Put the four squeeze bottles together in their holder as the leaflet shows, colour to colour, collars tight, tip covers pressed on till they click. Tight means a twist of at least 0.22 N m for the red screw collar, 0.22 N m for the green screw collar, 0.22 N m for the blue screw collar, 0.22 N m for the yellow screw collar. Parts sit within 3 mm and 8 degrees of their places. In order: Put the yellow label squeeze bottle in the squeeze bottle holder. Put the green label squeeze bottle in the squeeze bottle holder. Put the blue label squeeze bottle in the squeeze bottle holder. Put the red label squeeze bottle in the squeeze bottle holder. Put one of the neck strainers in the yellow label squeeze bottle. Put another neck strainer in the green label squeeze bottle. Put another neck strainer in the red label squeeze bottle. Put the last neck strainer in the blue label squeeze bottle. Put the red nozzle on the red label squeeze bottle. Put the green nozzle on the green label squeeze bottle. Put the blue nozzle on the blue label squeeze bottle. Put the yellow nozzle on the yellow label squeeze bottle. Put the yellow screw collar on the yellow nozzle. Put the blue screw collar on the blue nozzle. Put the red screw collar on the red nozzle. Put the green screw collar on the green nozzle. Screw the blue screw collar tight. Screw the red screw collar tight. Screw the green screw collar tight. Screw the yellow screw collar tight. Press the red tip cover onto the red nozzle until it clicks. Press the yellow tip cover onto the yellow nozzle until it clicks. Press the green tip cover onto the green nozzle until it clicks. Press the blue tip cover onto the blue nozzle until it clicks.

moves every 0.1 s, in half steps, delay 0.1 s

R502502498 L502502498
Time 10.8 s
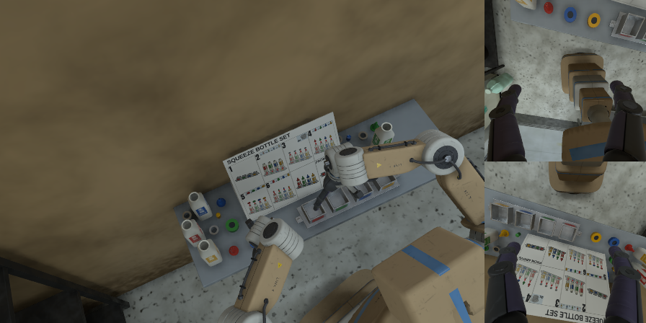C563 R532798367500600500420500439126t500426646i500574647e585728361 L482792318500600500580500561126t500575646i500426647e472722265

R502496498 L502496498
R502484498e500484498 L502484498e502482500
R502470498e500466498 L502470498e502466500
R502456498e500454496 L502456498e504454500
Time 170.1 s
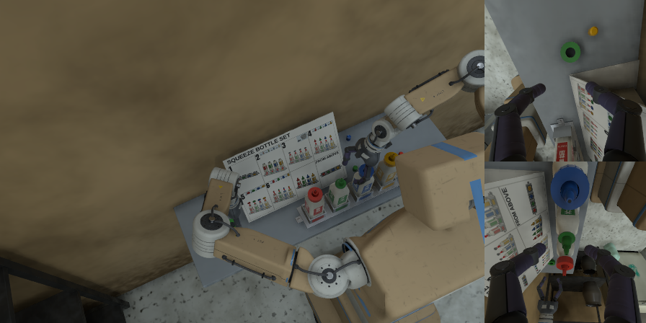C563 R551815393467594487539501408056t500463646i500536646e623728417 L449845368501600499480501598058t500538646i500463646e449745324

R606488546506500480500e566468504 L471560505504508502500
R602490545506500480500e560470499 L488544503
R604490545508498483500 L496524502
R602490545508498483500
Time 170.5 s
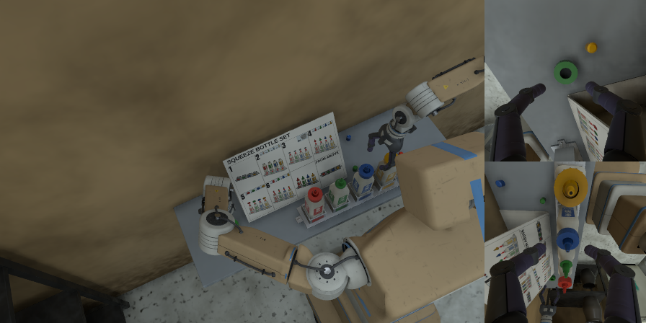C563 R573812403478597491539500408056t500463646i500536646e637722418 L442857369500600500486500599058t500538646i500463646e450754327

R604488545506500482500
R604488545506500482500
R604490545505500484500
R600490545505500484500e560482483 L502500498500500500500
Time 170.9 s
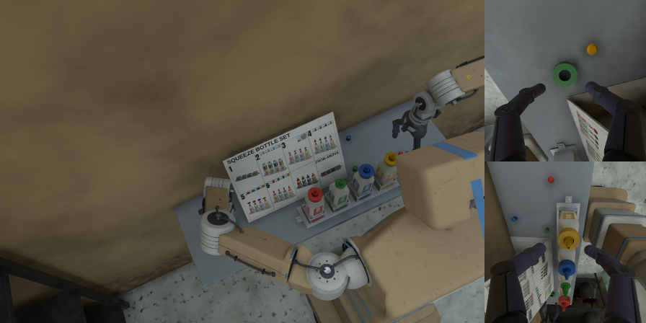C563 R594810412489599496539500408056t500463646i500536646e651718417 L442858369500600500486500599058t500538646i500463646e451755327

R593490540505500486500
R581490535505500488500
R564494526
R543496518503500494500
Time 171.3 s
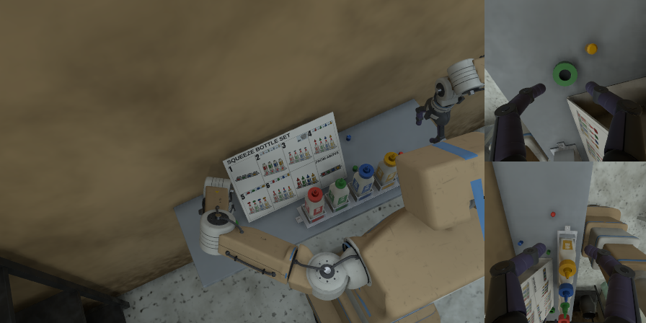C563 R613807421497600499539500408056t500463646i500536646e664716414 L442858369500600500486500599058t500538646i500463646e451755327

R523500508
hold
R502502498
hold
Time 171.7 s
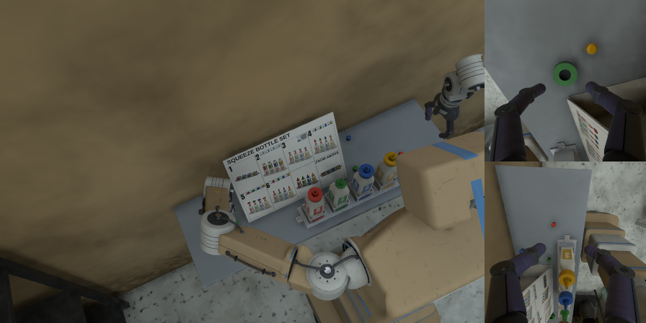C563 R619807424500600500539500408056t500463646i500536646e668717413 L442858369500600500486500599058t500538646i500463646e451755327

hold
hold
hold
R498502498
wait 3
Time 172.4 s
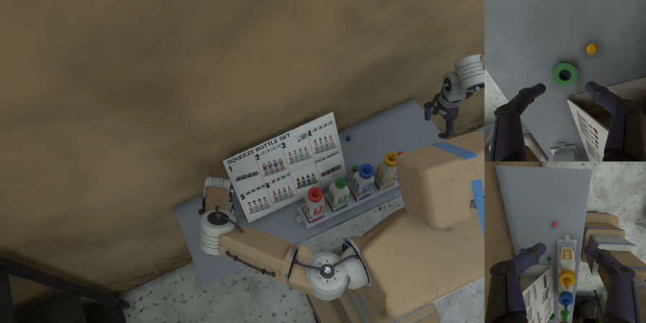C563 R618807424500600500539500408056t500463646i500536646e667716413 L442858369500600500486500599058t500538646i500463646e451755327

L500514498
L500528498
L502540498
L502548498
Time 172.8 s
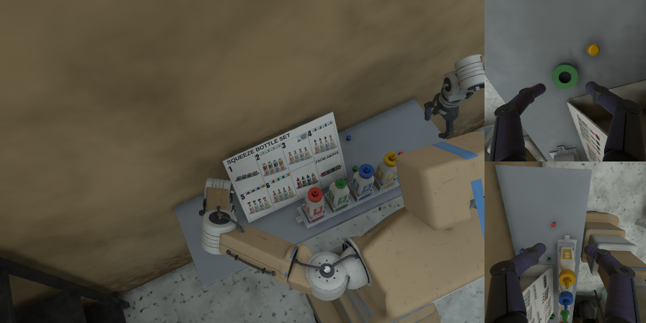C563 R618807424500600500539500408056t500463646i500536646e667716413 L442862369500600500486500599058t500538646i500463646e451756328

L502548498
L502542498
L500530498
L500520500
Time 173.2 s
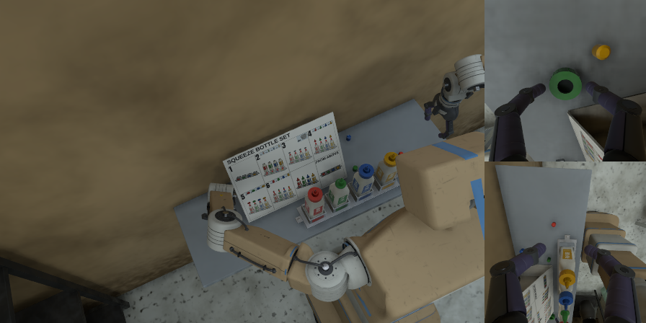C563 R618807424500600500539500408056t500463646i500536646e667716413 L442871369500600500486500599058t500538646i500463646e454763330

hold
hold
hold
hold
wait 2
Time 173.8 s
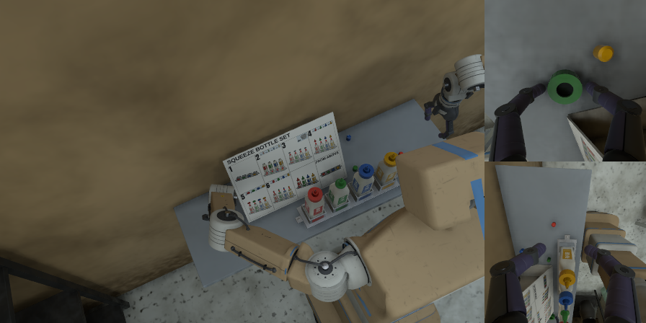C563 R618807424500600500539500408056t500463646i500536646e667716413 L442872369500600500486500599058t500538646i500463646e454765331

hold
Lt500495500i500505500
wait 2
Lt500496500i500505500
Lt500496500i500504500
Lt500496500i500504500
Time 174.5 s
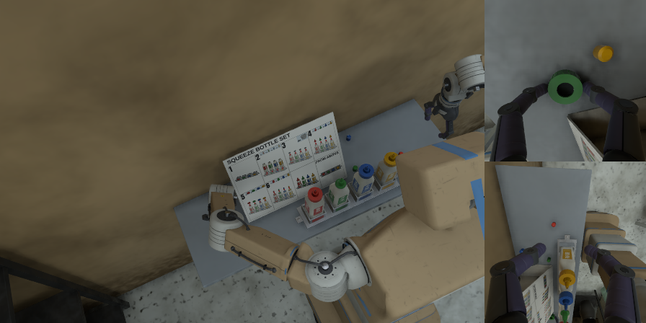C563 R618807424500600500539500408056t500463646i500536646e667716413 L442872369500600500486500599047t500532646i500469646e454765331

Li500506499
Lt500488497i500519495
Lt500480494i500531489
Lt500477493i500533488
Lt500476492i500533487
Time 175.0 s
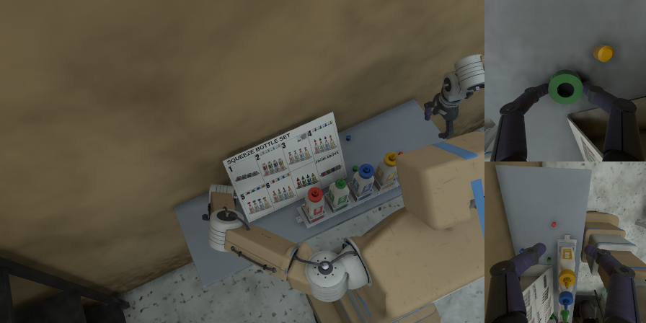C563 R618807424500600500539500408056t500463646i500536646e667716413 L442872369500600500486500599042t500530646i500472646e454765331

hold
hold
L500480498
L502458496
L513432491
